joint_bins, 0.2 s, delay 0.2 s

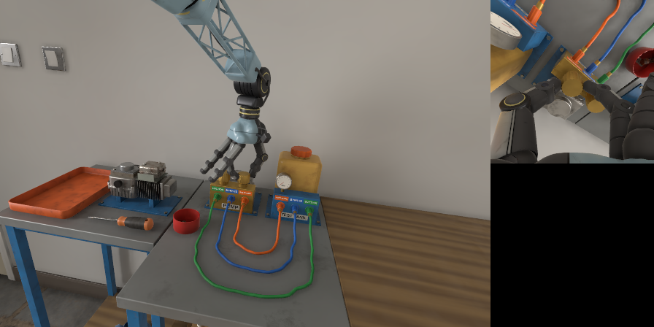R joints 42 66 39 66 -41 61 -149, 843 -331 141, 0 0 -100, -85 53 0, 36, tips 0 -30 176, 30 122 160, 0 29 178, -30 124 157. Torso joints 628. Camera 166 -672 457, 84 42 -35, 48 -88 8

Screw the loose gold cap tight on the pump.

122 124 115 128 142 124 188 29 128 128 127 128 124 131 128 128 128 128 125 130 128
